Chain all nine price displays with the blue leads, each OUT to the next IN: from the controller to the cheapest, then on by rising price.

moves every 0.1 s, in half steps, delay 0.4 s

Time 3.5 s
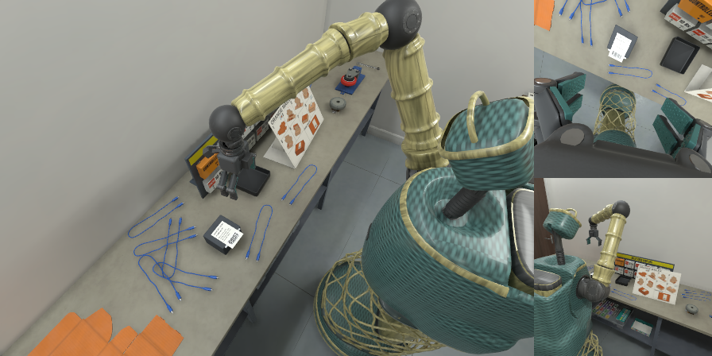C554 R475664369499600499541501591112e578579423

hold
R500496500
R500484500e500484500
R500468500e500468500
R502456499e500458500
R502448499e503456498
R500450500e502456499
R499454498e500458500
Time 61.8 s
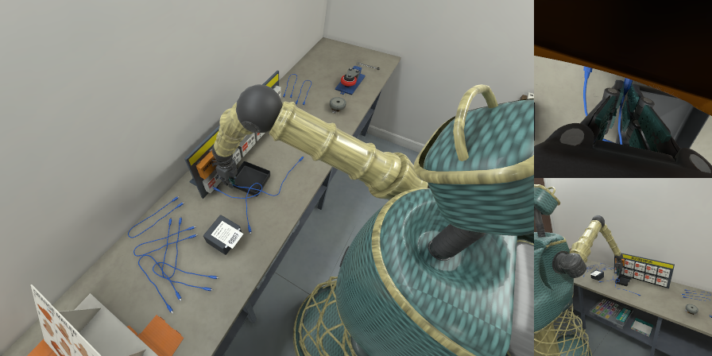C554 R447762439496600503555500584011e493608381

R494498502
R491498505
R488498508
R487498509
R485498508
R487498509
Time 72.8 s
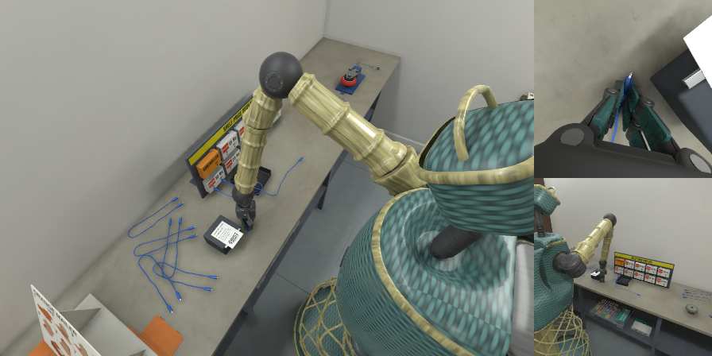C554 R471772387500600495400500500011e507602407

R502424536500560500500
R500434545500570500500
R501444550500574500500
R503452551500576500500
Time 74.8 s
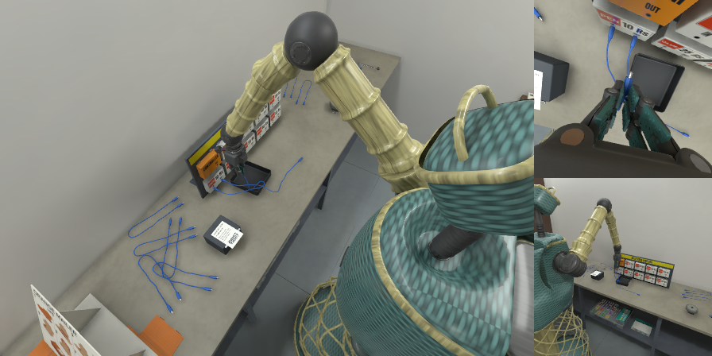C554 R460731431497600502553500585011e521576395

hold
hold
hold
hold
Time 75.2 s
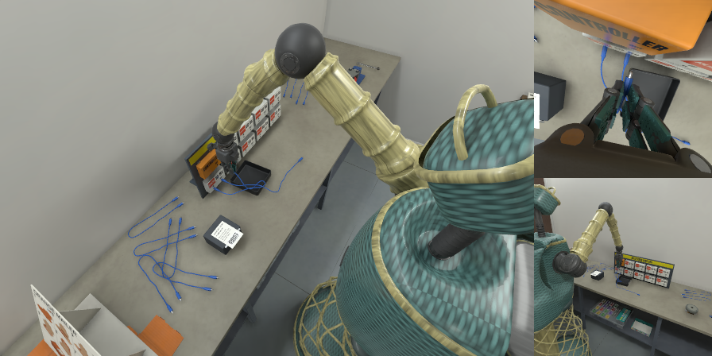C554 R452734436496600502555501583011e517581397

hold
R489502502
R477502504
R474502507
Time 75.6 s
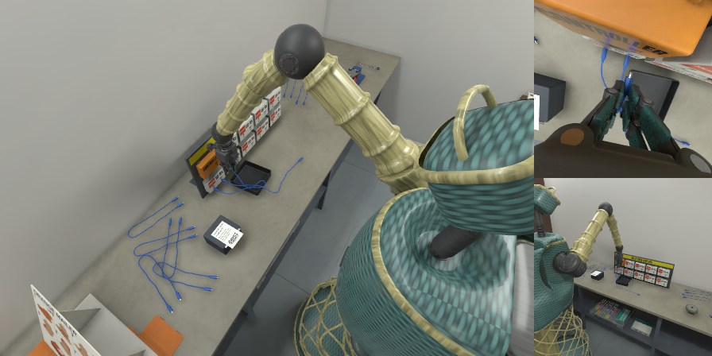C554 R452734437495600502555501584011e517582397

R481500509
R487500509
R490498506
R491498505
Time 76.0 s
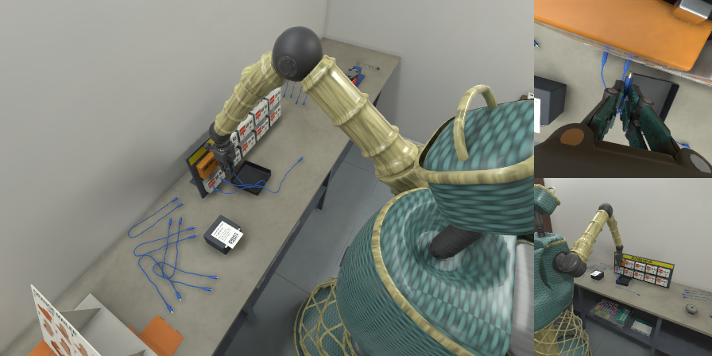C554 R448734437496600502555501584011e516583398

R493498504
R493498504
R493500504
R493500504
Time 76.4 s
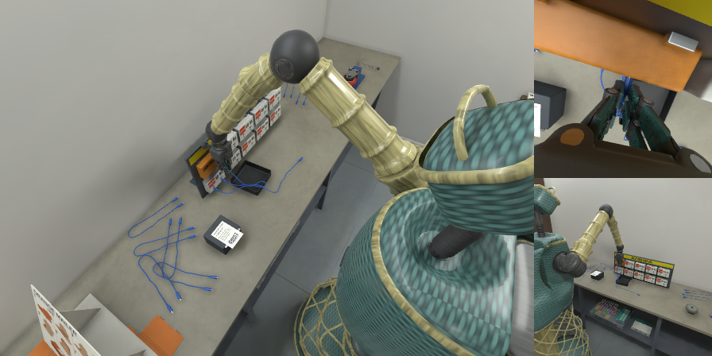C554 R446734439496600502555501584011e515585398

hold
hold
R493500504
R491500505
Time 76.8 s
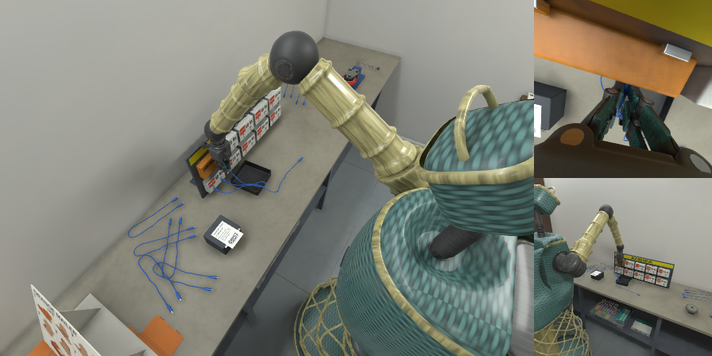C554 R445734440496600502555501584011e514586399

R488502508
R485502508
R484502509
R485502510
R488502508
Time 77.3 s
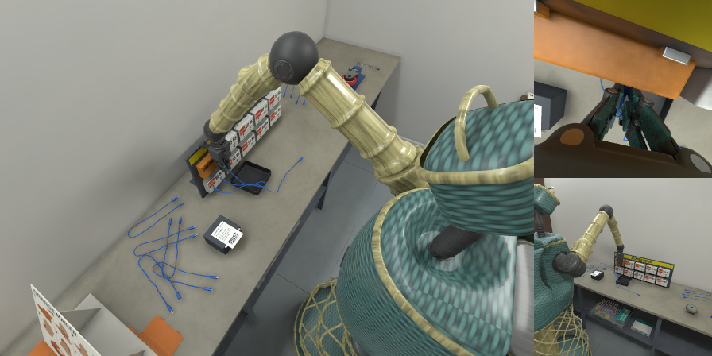C554 R444734440496600502555501584011e514586399

hold
hold
R491502505
R494502502503500503515
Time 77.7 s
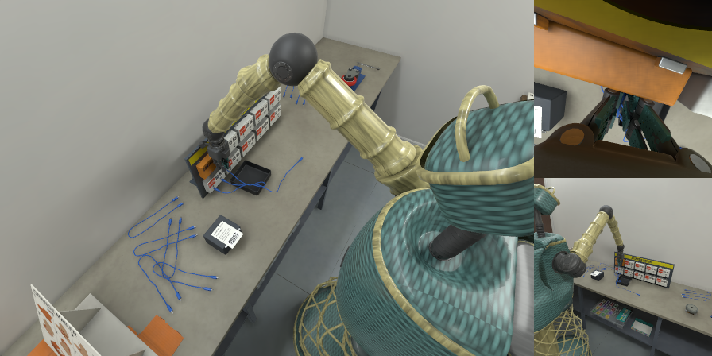C554 R443734440497600502555501584011e514587399

R496502501
R496502501501500501500
hold
hold
hold
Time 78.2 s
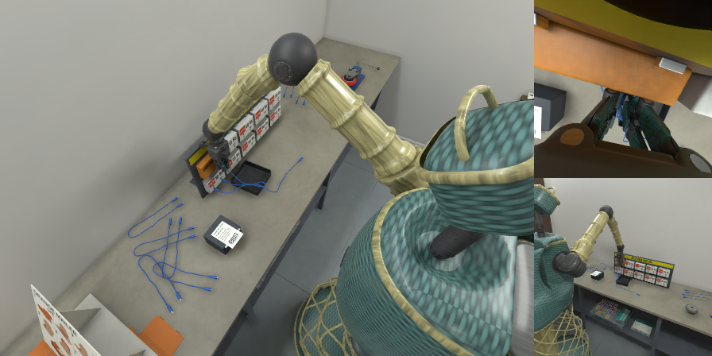C554 R443734441496600502555500584016e514587399

hold
R500500500
hold
Re506498510
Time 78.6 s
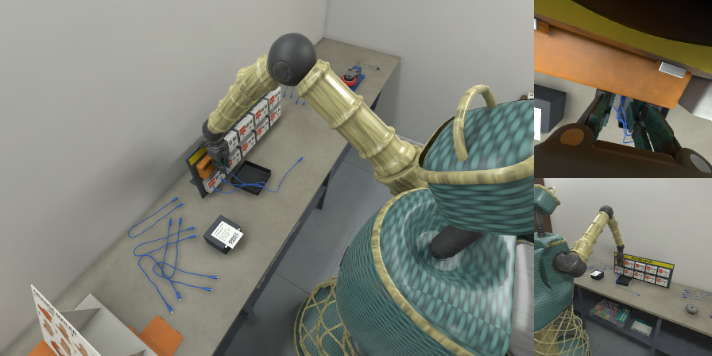C554 R443734441496600502555500584026e513587399

Re515500529
Re526502544
Re529504551
R501498501e531506553
Re532508554
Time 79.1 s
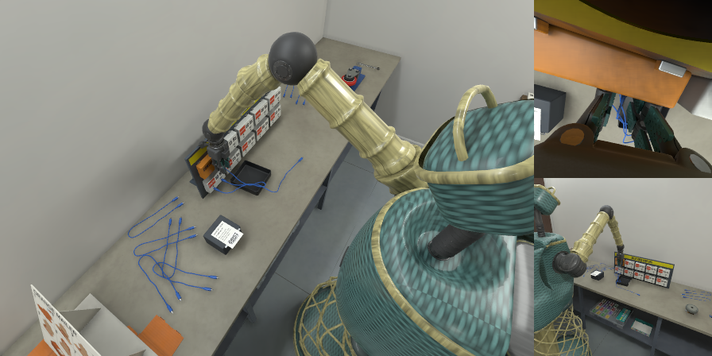C554 R443734441496600502555500584026e514587400

Re531512556
R500500500e531514556
Re533518556
Re535522557
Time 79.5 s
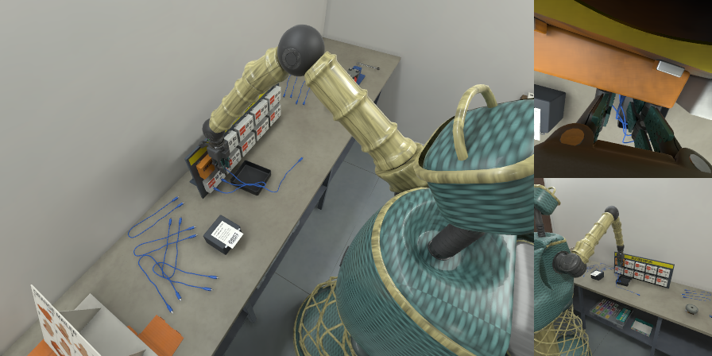C554 R443734441496600502555500584026e520587410

Re535524557
Re535528557
R500500500e535532557
Re536536559
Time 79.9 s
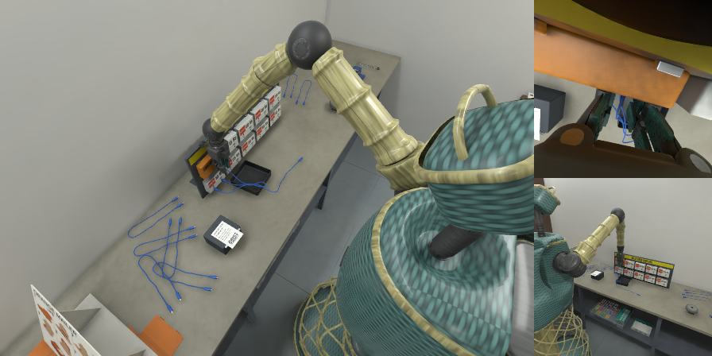C554 R443734441496600502555500584026e526590421

R501500501500502500500e536540559
Re535546557
R503498497500500500508e533536546
R510492494e524512524
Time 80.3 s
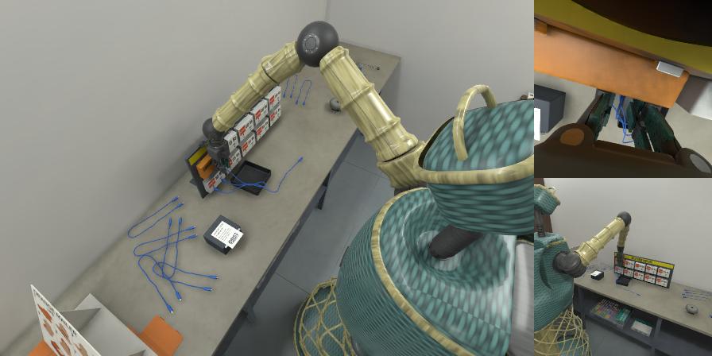C554 R443734441496600502555500584026e534596433

R521480484e524484506
R536464474e533464498
R545452457500504500500e538448488
R546444438500512500500e533436477
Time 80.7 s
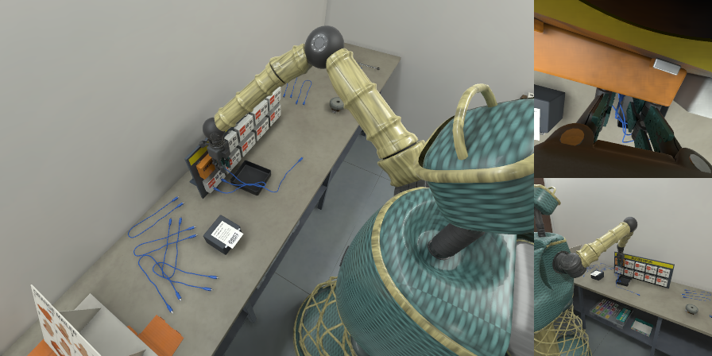C554 R443734441496600502555500583030e541605445

R528452420500526500500e507436457
R494474406500542500500e464448435
R463498404499554499500e429466419
R441514416499562499500e412482415
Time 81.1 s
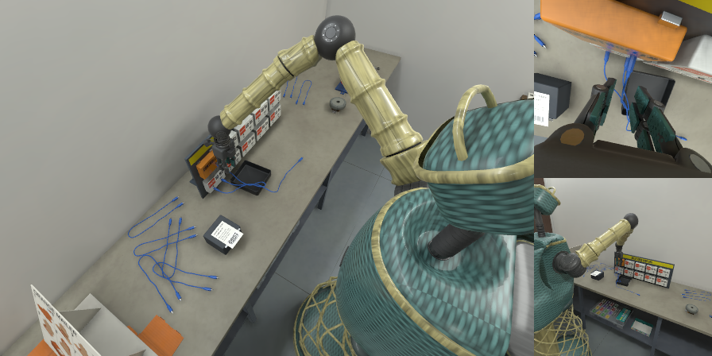C554 R451726434495600503557500582034e547598445

R436524428500566500500e409496415
R436526437500566500500e413504417
R437524441500568500500e420510419
R438526442501570501500e426514419
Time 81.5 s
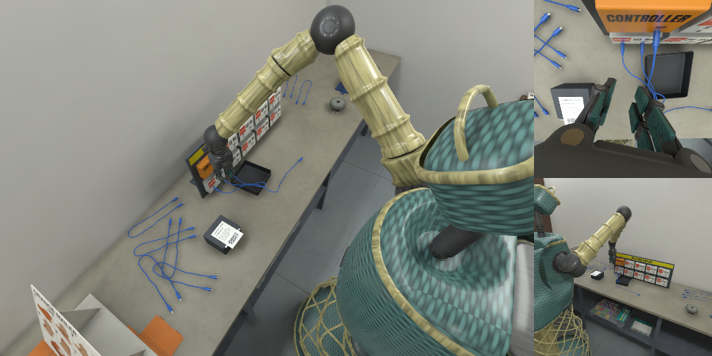C554 R449721415497600504581501559034e542586432

R440526441501570501500
R441524443501568501500
R440526444501568501500
R438528442499568501500e442534428
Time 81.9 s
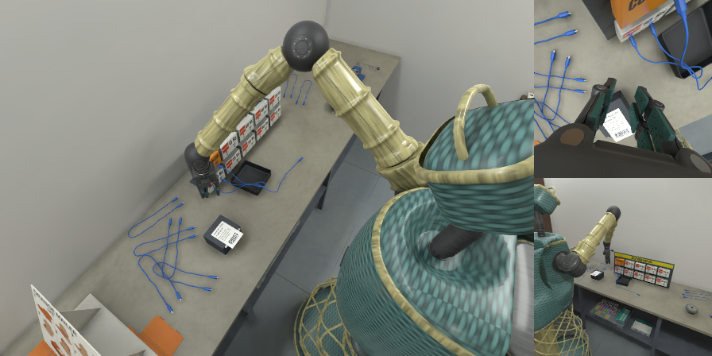C554 R435727402500600505599500512034e523587413

R438528442499568501500e448542444
R440532444501568501500e448546442
R438538442501566501500e446552433
R439548440500562500500e448560432
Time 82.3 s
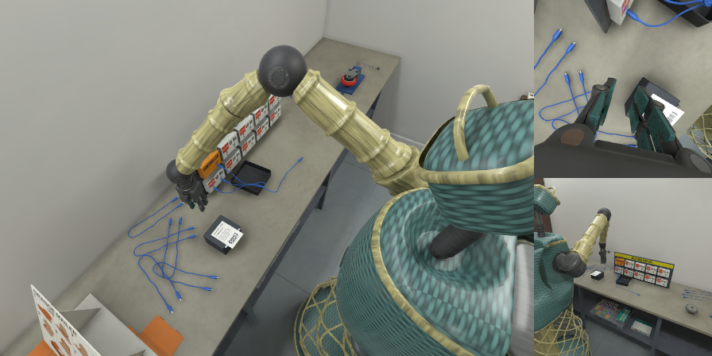C554 R422733389502600505592500461034e508592395

R445556447500556500500e453566440
R457562461501546501500e459564454
R472562474501534501500
R488558487500520503500
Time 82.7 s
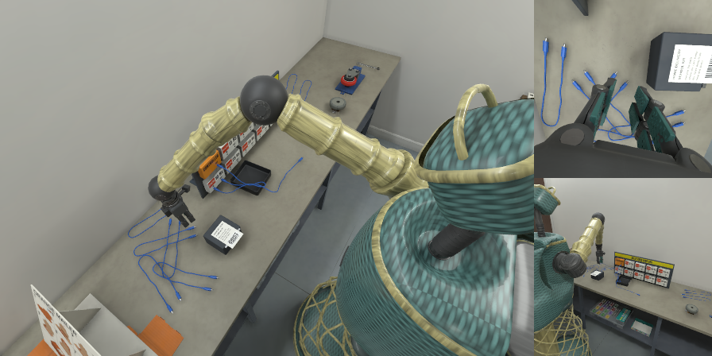C554 R408740377505600503562499422034e496602381

R496548496500508503500
R500530500
R500516500
hold
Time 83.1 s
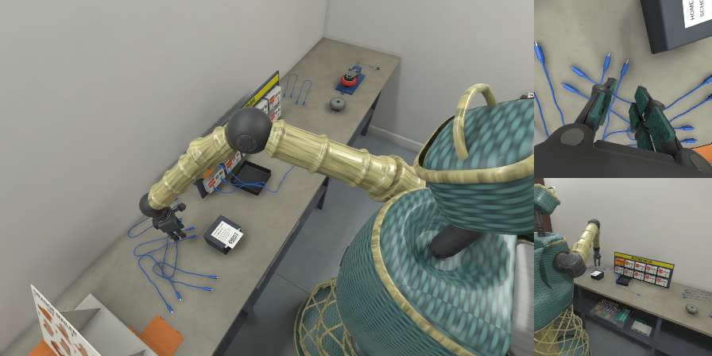C554 R400753369506600502535499406034e487616371

R503500500500500500500
hold
R500500500
hold
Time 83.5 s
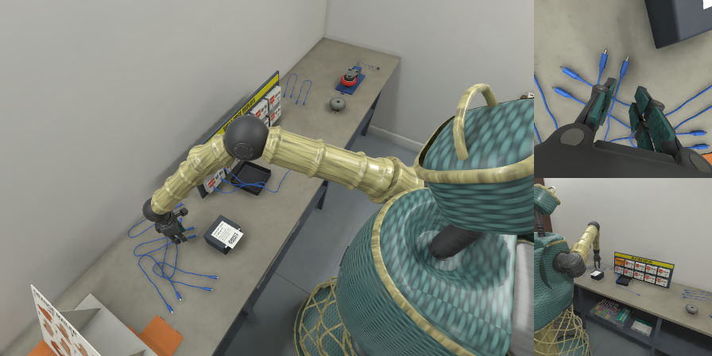C554 R399759369505600502533500406034e485621370

hold
hold
R503506503500500500489
R505516509
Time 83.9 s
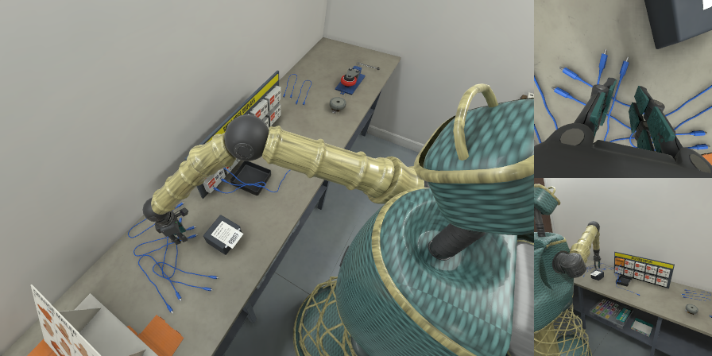C554 R399759369505600502533500406034e485621370

R508530512500502500500
R508542515500504500500
R506544510e494530511
R504538504e495528512
R503526503e496520504
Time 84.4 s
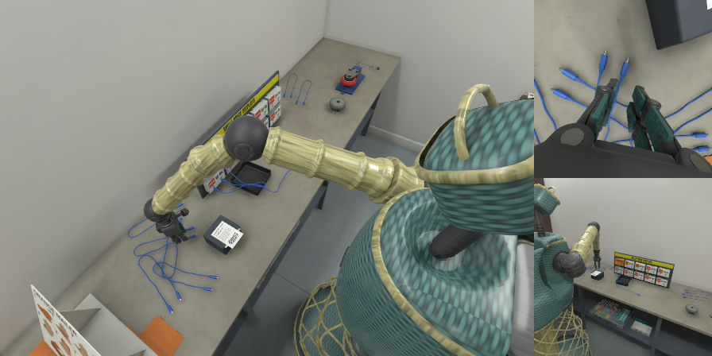C554 R400761370505600502533500406022e484622370

R501516501e496512498
R500510500e497508497
R499508499e499506499
Re500506503
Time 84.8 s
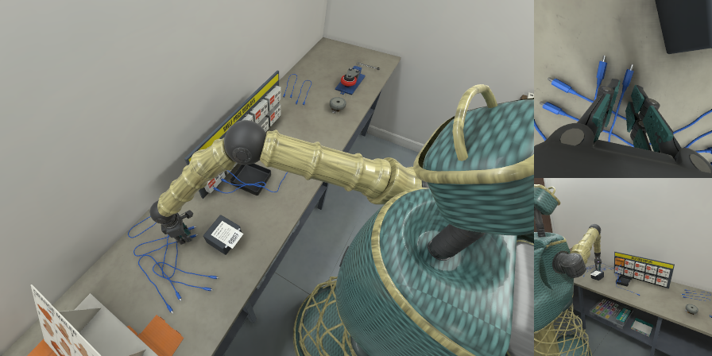C554 R401770372506600501531500405023e483628372

R499508499500500500490
R499508499500500500490
R499508499500500497490
R501506499500500497494
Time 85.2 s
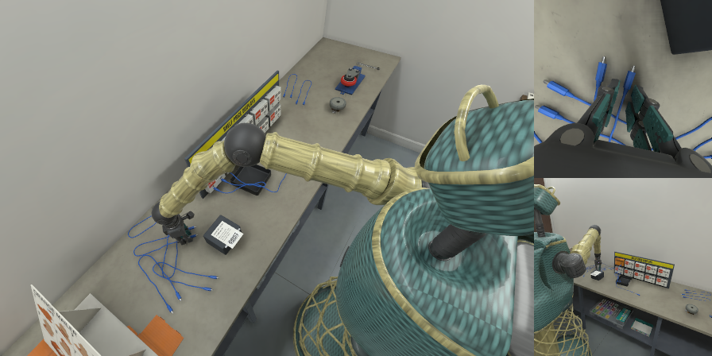C554 R401772373505600502531500405023e483630372

R501506499500500500494
R501506499500500500494
R501506499500500500494
R501506499499500499495
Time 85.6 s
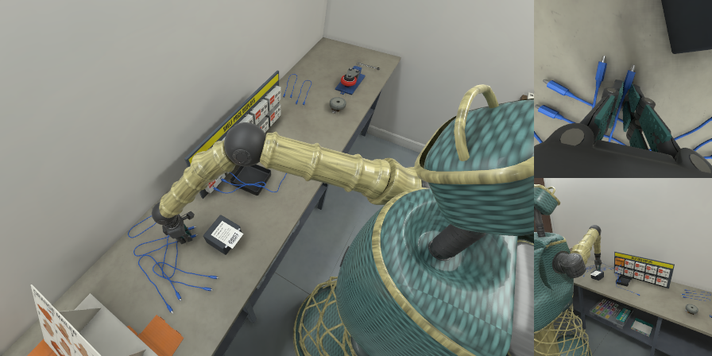C554 R401772373505600502531500405013e483630372

hold
hold
hold
hold
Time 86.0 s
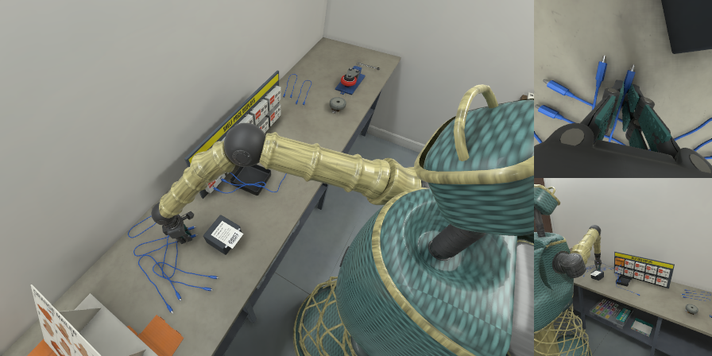C554 R401772373505600502531500405011e483630372

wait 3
R501494499
R501480499
R500450500500498500500
R500422500500494500500
R496394498500488500500e525428502
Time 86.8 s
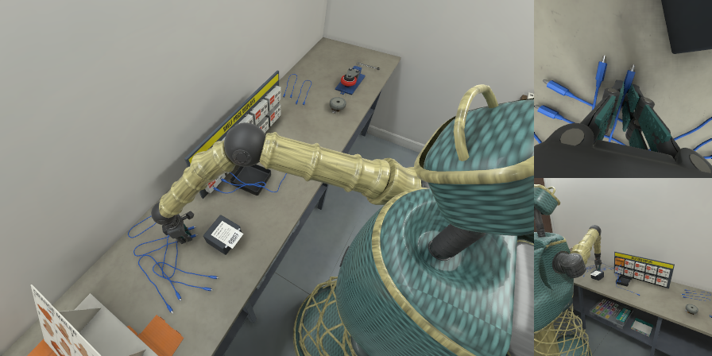C554 R401772373505600501531500405011e483630373

R495378497500480500500e532420506
R493366495501474499500e536418508
R491362492501470499500
R488362489499466499500
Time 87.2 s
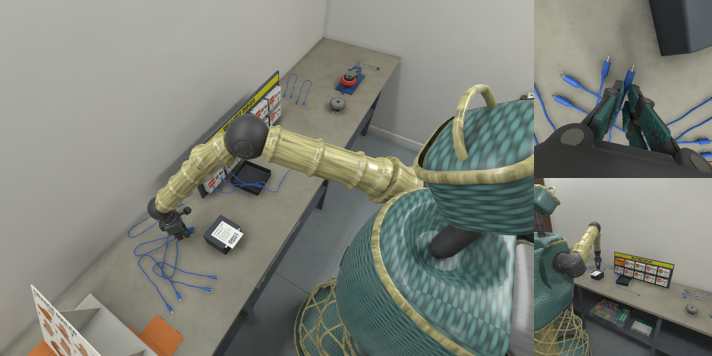C554 R401760372505600502534500406011e485622372

R488364489499464499500e536438511
R488364489499462499500e536444514
R486364491500460500500e535448509
R485364489500460500500e534454508
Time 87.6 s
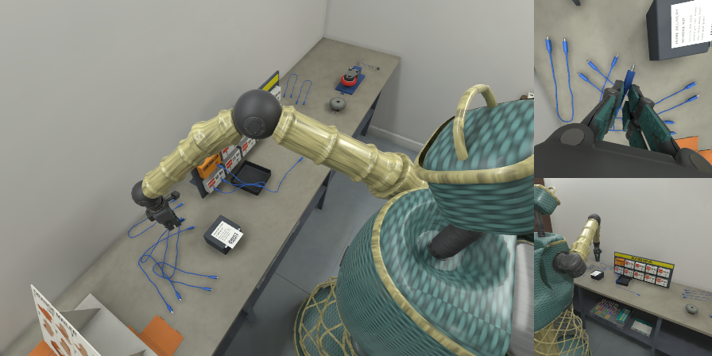C554 R399731371504600503553501415011e492605372

R487366488500458500500e531460508
R489366491499458499500e529462509
R492366491499458499500e528466507
R491366492500460500500e525470504
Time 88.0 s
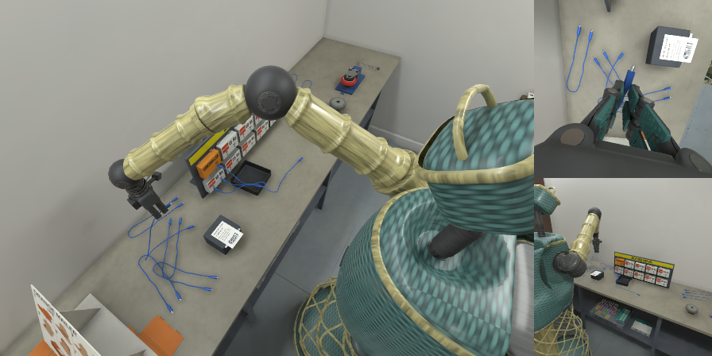C554 R397702369503600504575501434011e500592374

R493366493500460500500e521476503
R493364495499462499500e520478501
R497366497499464499500e514482498
R499368499500466500500e512484495
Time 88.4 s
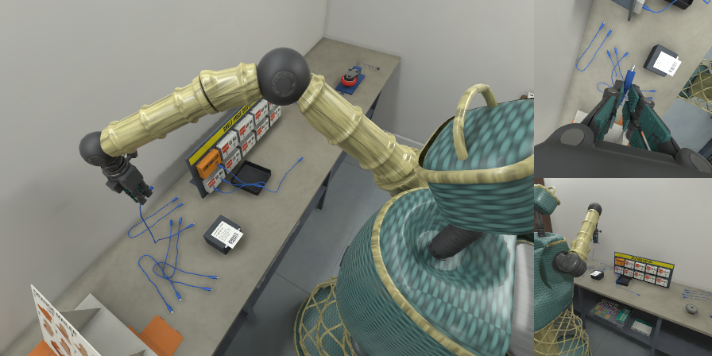C554 R395673366502600505592500460011e507583376

R499372499500470500500e508490491
R500384500500476500500e499494487
R500402500500480500500
R499424499500486500500
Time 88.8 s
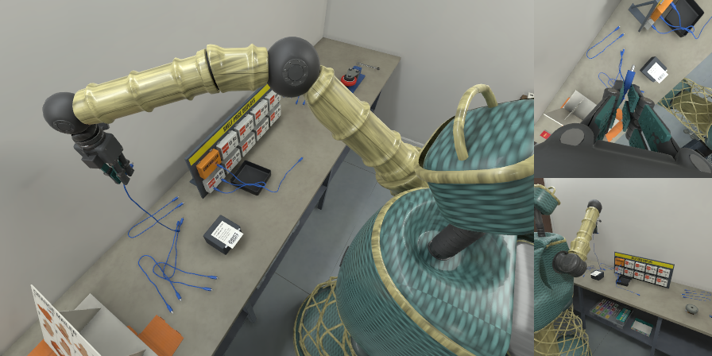C554 R394643365500600505599500487011e511578376

R499440499499490499500
R499460499
R500476500500498500500
hold
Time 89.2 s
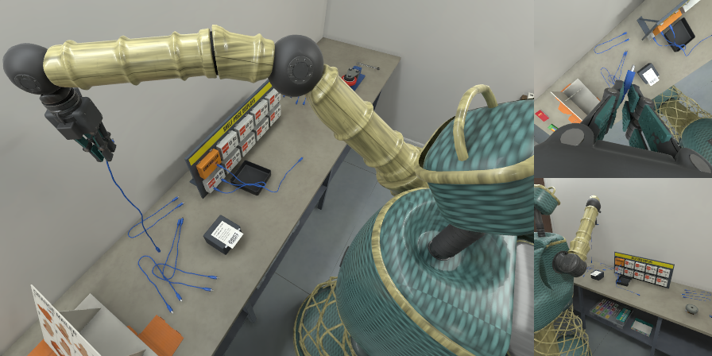C554 R394619366499600505600501505011e513576374

hold
R500500500
hold
hold
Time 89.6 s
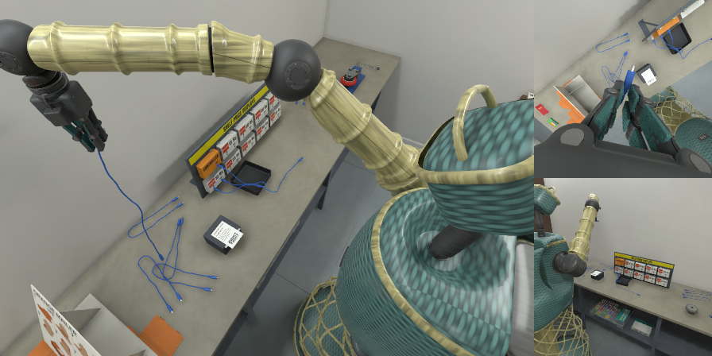C554 R394612365499600504600501509011e511577371

hold
R505500506500498500500
R512500513
R524500524
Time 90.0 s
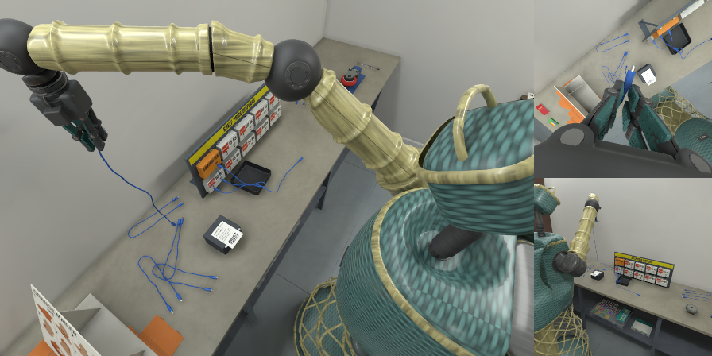C554 R393612365499600505600501509011e511576371

R536500535500498500500
R548500548e551468551
R559502560500496500500e561464560
R568504574500496500500e572462567
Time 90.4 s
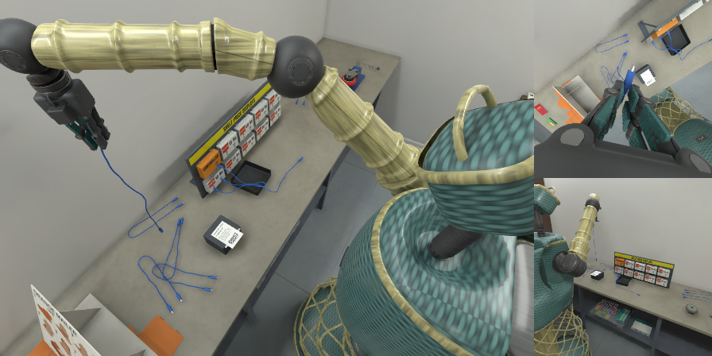C554 R395612367499600505600500509011e513575372

R577504581500496500500e579462569
R583502584499494499500e582468569
R583502584500494497500e581474567
R581504586501494499500e581480565
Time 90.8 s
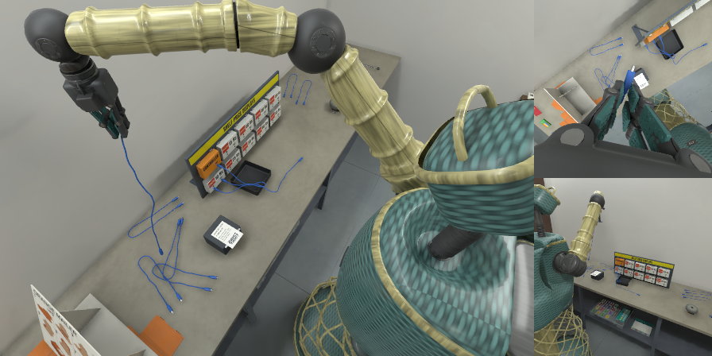C554 R406613378499600505599501512011e524568382

R580506584500494500500e583486563
R583504584500492500500e581490562
R583502584500492497500e579494559
R583502584500492497500e579498556
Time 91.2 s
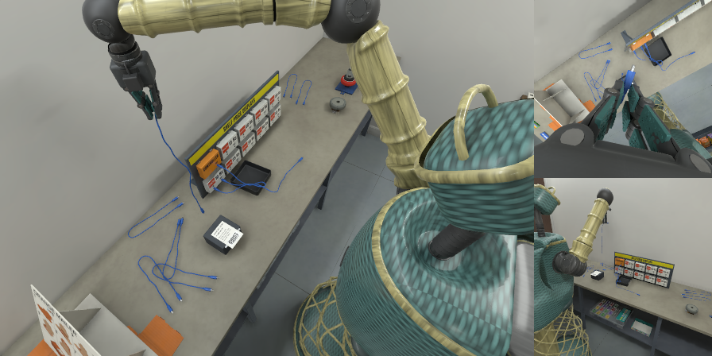C554 R424614397498600505599501516011e541561397

R580504584501492499500e580504555
R580504584500492500500e579508553
R583504584499492499500e579510550
R583504584501492499500e578514549
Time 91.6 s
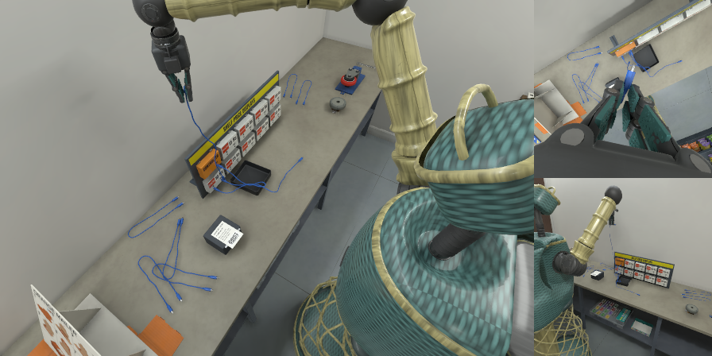C554 R442615415498600505598501522011e560558411

R581504583501492499500e576518547
R581504583501492499500e577520544
R581504586501492499500e575522543
R583504584499490499500e574526541
